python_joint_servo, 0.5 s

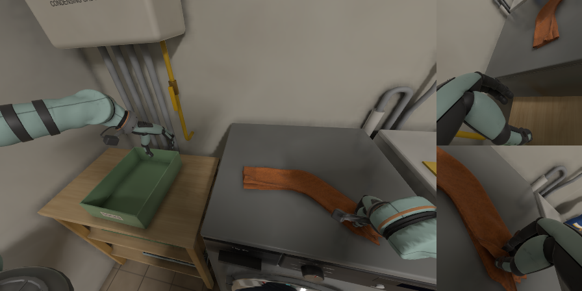R joints 107 65 -104 129 73 -89 140, 493 -173 876, 5 -2 -100, 97 -25 5, 4, tips 14 31 105, 17 48 105, 4 48 106. L joints 65 113 -56 112 134 -52 -8, 469 389 983, 1 0 -100, -83 56 -1, 52, tips 13 -7 104, 18 -71 105, 3 -72 105. Torso joints 181. Base. Head 24 28. Camera 186 38 1309, 69 35 -63, 39 -92 -8
right.servo_j([1.868, 1.131, -1.819, 2.255, 1.282, -1.562, 2.451])
right.gripper.move(0.004)
right.move_thumb(0.014, 0.031, 0.105)
right.move_index(0.017, 0.048, 0.105)
right.move_middle(0.004, 0.048, 0.106)
left.servo_j([1.126, 1.965, -0.977, 1.957, 2.344, -0.908, -0.132])
left.gripper.move(0.052)
left.move_thumb(0.013, -0.007, 0.104)
left.move_index(0.018, -0.071, 0.105)
left.move_middle(0.003, -0.072, 0.105)
torso.move(0.181)
base.move(0.000, 0.000, 0.000)
head.move(0.413, 0.492)

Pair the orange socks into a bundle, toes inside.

right.servo_j([1.911, 1.214, -1.781, 2.287, 1.317, -1.509, 2.303])
right.gripper.move(0.033)
right.move_thumb(0.013, 0.015, 0.104)
right.move_index(0.018, 0.064, 0.105)
right.move_middle(0.003, 0.064, 0.105)
left.servo_j([1.127, 1.965, -0.977, 1.957, 2.343, -0.908, -0.131])
left.gripper.move(0.051)
